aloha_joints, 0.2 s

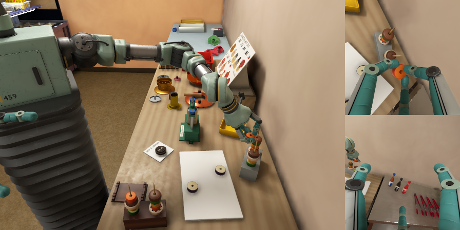R joints 46 20 -23 136 70 -83 140, 500 -5 506, 63 77 -7, 76 -63 -14, 142, tips 0 -82 147, 71 41 147, -71 41 147. L joints 45 79 -51 92 72 -91 -75, 472 674 237, 29 54 -79, 38 70 61, 21, tips 0 12 141, 21 -5 145, -21 -5 145. Torso joints 480. Base. Camera 886 129 764, -73 38 -57, 47 88 -2
[0.792, 1.371, -0.882, 1.611, 1.251, -1.581, -1.301, 0.15, 0.000, 0.012, 0.141, 0.021, -0.005, 0.145, -0.021, -0.005, 0.145, 0.809, 0.347, -0.400, 2.369, 1.224, -1.449, 2.444, 1.00, 0.000, -0.082, 0.147, 0.071, 0.041, 0.147, -0.071, 0.041, 0.147, 0.480, 0.000, 0.000, 0.000]

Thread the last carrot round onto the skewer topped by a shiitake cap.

[0.792, 1.368, -0.873, 1.525, 1.240, -1.514, -1.395, 0.04, 0.000, 0.011, 0.141, 0.003, -0.002, 0.138, -0.004, -0.003, 0.138, 0.809, 0.346, -0.400, 2.369, 1.224, -1.450, 2.444, 1.00, 0.000, -0.082, 0.147, 0.071, 0.041, 0.147, -0.071, 0.041, 0.147, 0.480, 0.000, 0.000, 0.000]
